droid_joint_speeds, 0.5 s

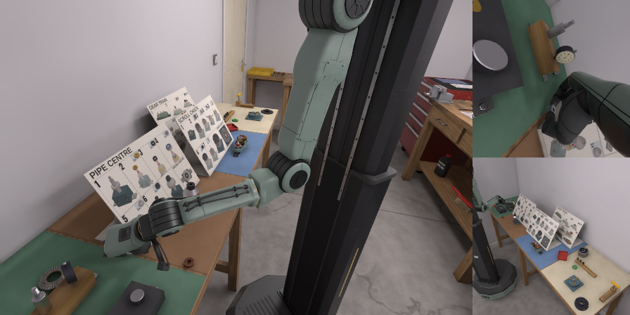R joints 2 2 87 -39 -59 17, 571 -142 37, -12 -48 -87, 96 -29 3, 7, tips 23 37 128, 24 72 130, 8 53 76, -13 50 69. Torso joints 838. Base. Camera 549 441 654, -43 -76 -49, -88 47 3

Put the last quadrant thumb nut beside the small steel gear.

[0.16, -0.12, 0.86, 0.23, -0.53, -0.57, 1.00, 0.000, 0.000, 0.000, 0.000, 0.000, 0.000, 0.000, 0.000, 0.000, 0.000, 0.004, -0.002, 0.000, 0.000, 0.000, 0.000]
